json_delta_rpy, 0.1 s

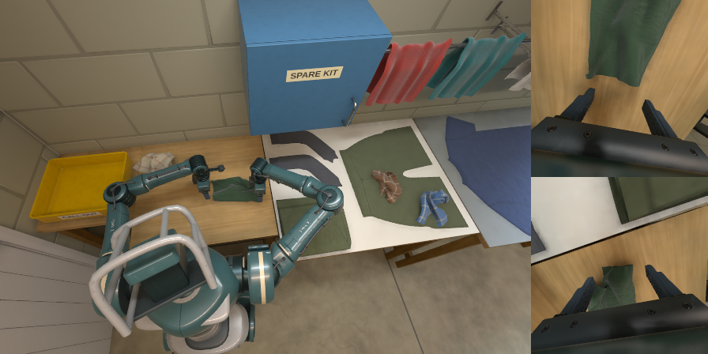R 433 -239 74, 0 0 -100, -100 3 0, 88. L 463 5 75, 0 2 -100, -100 -6 0, 84. Base. Camera -56 -201 1080, 49 -6 -87, -9 -100 2

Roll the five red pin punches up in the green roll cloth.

{"right": {"position": {"x": 1.5, "y": 4.3, "z": -2.5}, "rotation": {"roll": 0.2, "pitch": 0.0, "yaw": -1.5}, "grip": 0.82}, "left": {"position": {"x": -0.6, "y": -5.0, "z": -2.7}, "rotation": {"roll": 0.1, "pitch": 0.0, "yaw": -3.3}, "grip": 0.78}}
